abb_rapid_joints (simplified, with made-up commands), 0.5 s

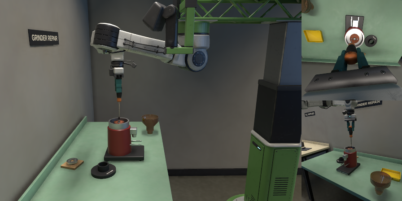R joints -22 104 96 109 -101 -81 -99, 679 -228 384, 0 0 -100, -24 97 0, 31. Torso joints 510. Base. Camera 541 1062 640, -3 -97 -24, -100 3 0
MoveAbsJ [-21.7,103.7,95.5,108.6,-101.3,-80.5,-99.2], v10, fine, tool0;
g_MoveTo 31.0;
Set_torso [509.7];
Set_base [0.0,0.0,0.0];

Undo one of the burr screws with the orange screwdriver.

MoveAbsJ [-21.9,99.8,92.3,108.6,-98.6,-84.6,-38.5], v40, fine, tool0;
g_MoveTo 21.4;
